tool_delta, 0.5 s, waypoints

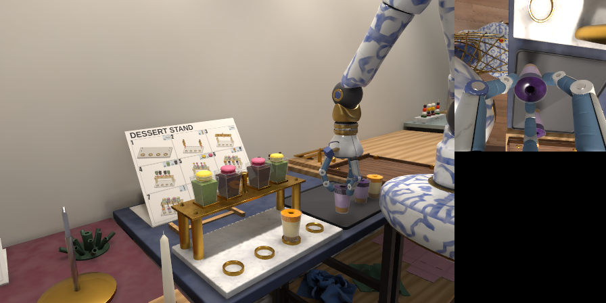R 306 294 804, 0 100 0, -25 0 97, 42, tips 0 -28 146, 25 14 146, -26 15 146. Base. Camera 399, -1 22 98, 100 4 0

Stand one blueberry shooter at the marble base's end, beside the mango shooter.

R579469453500500500485t500507498i491495497m509494496
